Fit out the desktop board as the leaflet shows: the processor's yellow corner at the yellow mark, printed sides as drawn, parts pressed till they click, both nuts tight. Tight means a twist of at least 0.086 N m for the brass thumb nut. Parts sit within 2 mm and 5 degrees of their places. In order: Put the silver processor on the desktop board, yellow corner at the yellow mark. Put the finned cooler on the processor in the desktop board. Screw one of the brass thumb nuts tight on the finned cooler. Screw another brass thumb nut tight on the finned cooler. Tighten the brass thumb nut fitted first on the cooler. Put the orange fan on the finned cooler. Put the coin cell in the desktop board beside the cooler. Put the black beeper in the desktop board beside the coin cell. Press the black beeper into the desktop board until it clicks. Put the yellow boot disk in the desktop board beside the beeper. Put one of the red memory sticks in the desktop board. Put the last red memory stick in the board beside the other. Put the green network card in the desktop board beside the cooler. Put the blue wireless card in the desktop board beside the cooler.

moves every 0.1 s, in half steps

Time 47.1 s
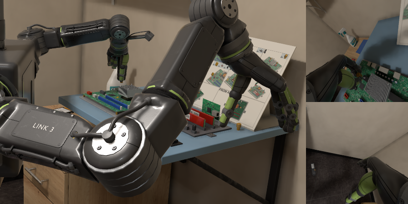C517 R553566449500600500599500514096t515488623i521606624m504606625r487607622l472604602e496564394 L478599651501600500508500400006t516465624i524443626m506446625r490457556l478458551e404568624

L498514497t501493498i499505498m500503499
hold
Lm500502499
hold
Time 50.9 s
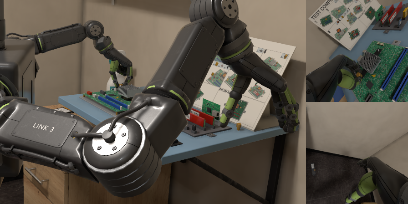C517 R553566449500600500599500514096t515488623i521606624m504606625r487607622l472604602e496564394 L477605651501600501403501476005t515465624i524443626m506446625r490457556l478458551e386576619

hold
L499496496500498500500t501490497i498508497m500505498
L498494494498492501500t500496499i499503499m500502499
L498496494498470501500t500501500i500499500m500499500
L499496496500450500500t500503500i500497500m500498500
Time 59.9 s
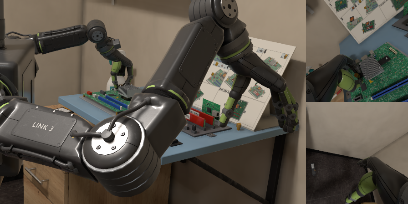C517 R553566449500600500599500514096t515488623i521606624m504606625r487607622l472604602e496564394 L479605649500600500421500439018t515471624i523442623m506434625r490460566l479461559e387575619

L479498536i500494502m500502500
L462498513i501494502m500500501
L464496485i501496501
L484496475m500499500
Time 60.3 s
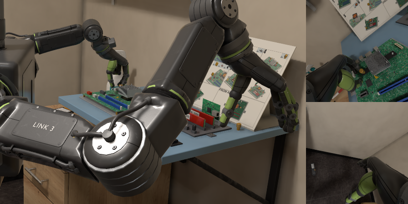C517 R553566449500600500599500514096t515488623i521606624m504606625r487607622l472604602e496564394 L473605653500600500421500439022t515471624i524432626m506436625r490460566l479461559e383576617

L502498476500500500500
L510498477i499509499
L514498475i500511498
L512500476i499514497
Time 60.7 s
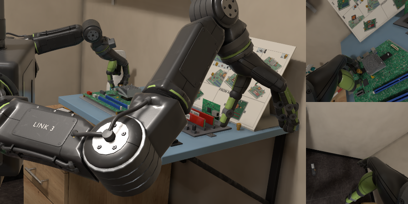C517 R553566449500600500599500514096t515488623i521606624m504606625r487607622l472604602e496564394 L474605649500600501421501438025t515471624i524428627m506435625r490460566l479461559e383576618

L513500480i499514497
L525498494i498513497
L530498510m501506499
L509500528i500499500m501506499e514504505
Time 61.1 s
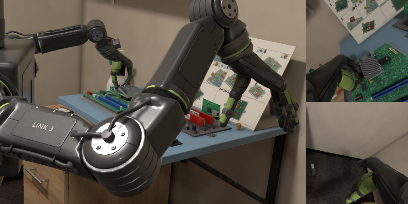C517 R553566449500600500599500514096t515488623i521606624m504606625r487607622l472604602e496564394 L479605649500600500421500439018t515471624i523442624m506434625r490460566l479461559e387574619

L479500536i501494502m500502500e489510496
L464498512m500499500e474512489
L464496485i500496501
L482496476
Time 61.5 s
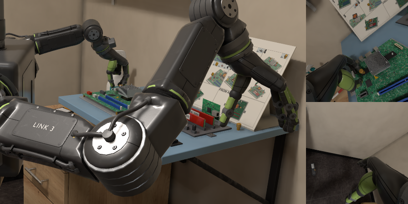C517 R553566449500600500599500514096t515488623i521606624m504606625r487607622l472604602e496564394 L473605652500600500421501439023t515471624i524431626m507435625r490460566l479461559e383577617

L500498477
L510498477i500509498
L514498475i500511497
L512498476i500514497
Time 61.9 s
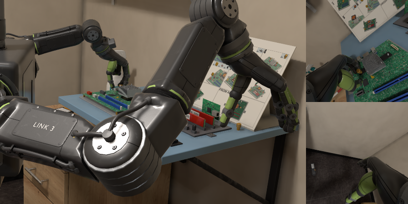C517 R553566449500600500599500514096t515488623i521606624m504606625r487607622l472604602e496564394 L474605649500600501421501438025t515471624i525428626m506434625r490460566l479461559e383576618

L514498479i499514497m500501500
L525498494i498513497
L530500513i498508498m501507498
L507500530i500498501m500507498
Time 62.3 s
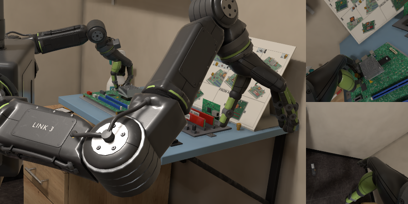C517 R553566449500600500599500514096t515488623i521606624m504606625r487607622l472604602e496564394 L479605649500600500421500439017t515471624i523442623m506435625r490460566l479461559e387574619

L480498533i501494502m500501500
L464498512i501494502
L465498486e473518488
L482496476i500498500m500499500
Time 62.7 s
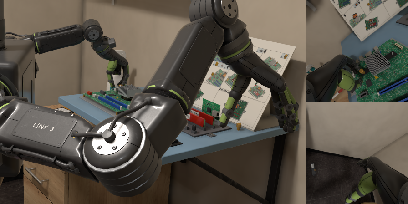C517 R553566449500600500599500514096t515488623i521606624m504606625r487607622l472604602e496564394 L473605653500600500421500439022t515471624i524432626m506436625r490460566l479461559e383576617

L500498477i499504499
L510498477i499509498
L514498475i500511498
L512498473i500513497
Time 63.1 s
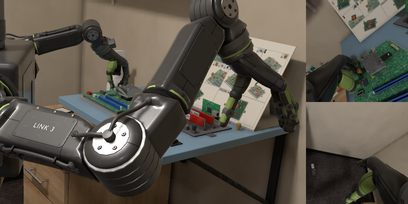C517 R553566449500600500599500514096t515488623i521606624m504606625r487607622l472604602e496564394 L474605649500600501421501438025t515471624i524428627m506435625r490460566l479461559e383576618

L514498479i499514497
L525498494i498513497
L530498513i498508498m501507498
L509498528i500498501m501506499
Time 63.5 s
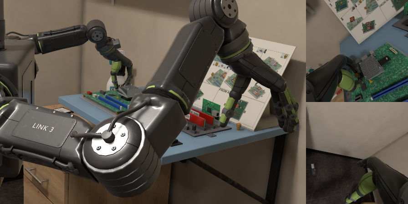C517 R553566449500600500599500514096t515488623i521606624m504606625r487607622l472604602e496564394 L479605649500600500421500439018t515471624i523442623m506435625r490460566l479461559e387575619

L482500536i501494502m500502500
L479498526m500499500
hold
Li500498500m500499500
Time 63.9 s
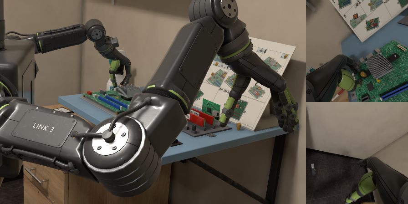C517 R553566449500600500599500514096t515488623i521606624m504606625r487607622l472604602e496564394 L476605655500600500421500439020t515471624i524436625m506436625r490460566l479461559e386575619

Li500499500
L498498497
L485498486
L472498476
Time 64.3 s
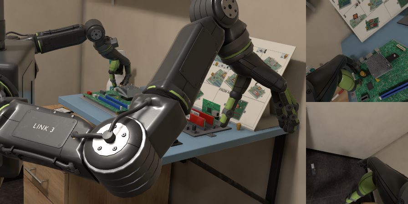C517 R553566449500600500599500514096t515488623i521606624m504606625r487607622l472604602e496564394 L475605654500600500421500439021t515471624i524435625m506435625r490460566l479461559e384575618

L482498473
L500500477
L510500477i499509498
L512500476i500512498
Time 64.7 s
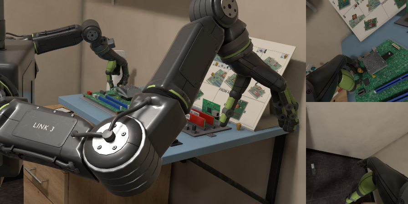C517 R553566449500600500599500514096t515488623i521606624m504606625r487607622l472604602e496564394 L474605650501600501422501438025t515471624i524426627m506435625r490460566l479461559e382576617

L512498476i499514497e507504502
L513498480i499514497
L525498494i498513497
L530500510m501507498
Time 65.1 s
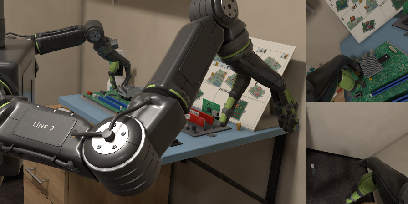C517 R553566449500600500599500514096t515488623i521606624m504606625r487607622l472604602e496564394 L477605648500600500421500438020t515471624i523441624m506431626r490460566l479461559e385575619

L512498516i500498501m501507499
L490498513i501494502m500502500
L486498505i501494501m500499500
hold
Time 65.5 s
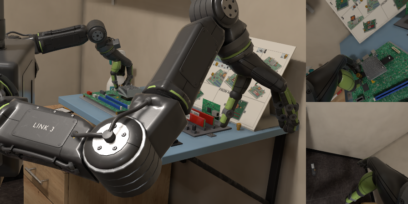C517 R553566449500600500599500514096t515488623i521606624m504606625r487607622l472604602e496564394 L477605651500600500421500439019t515471624i524437625m506436625r490460566l479461559e386575619

Li500498500m500499500
hold
Lt500506500i500493500m500494500
L500494500
L500490500
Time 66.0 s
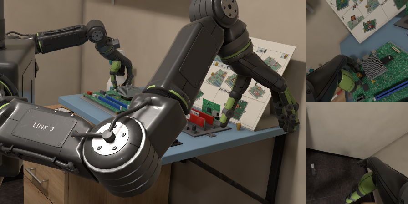C517 R553566449500600500599500514096t515488623i521606624m504606625r487607622l472604602e496564394 L477605651500600500421500439029t515475624i524430625m507431625r490460566l479461559e386575619

L500484497
L502476496
L507462492500504500500
L518452487500508500500
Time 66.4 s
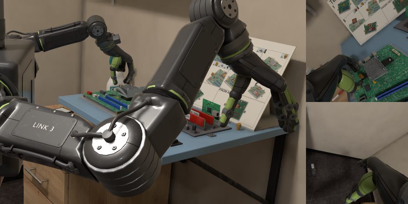C517 R553566449500600500599500514096t515488623i521606624m504606625r487607622l472604602e496564394 L478600651500600500420500440032t515476624i524429625m507429625r490460566l479461559e387574620

L547454470500514500500
L576464451500518500500
L588480441500518500500
L592492439500520500500
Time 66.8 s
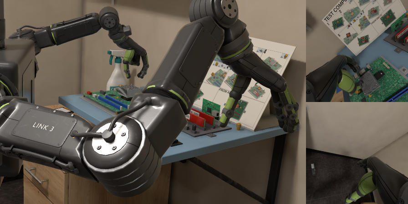C517 R553566449500600500599500514096t515488623i521606624m504606625r487607622l472604602e496564394 L492593642500600500414500450032t515477624i524429625m507429625r490460566l479461559e399569623

L594498439500520500500
L594498439500518500500
L593496438502518499500
L592496439502520499500
